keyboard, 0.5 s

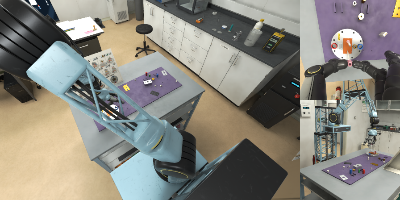R -299 778 537, 7 99 8, 85 -10 52, 10, tips 0 -18 158, 30 106 170, 0 15 160, -30 107 170. Base. Camera 913, 0 80 61, 100 0 0

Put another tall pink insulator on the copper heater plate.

> a1 f34 s1 x10 ring 0 1 -1
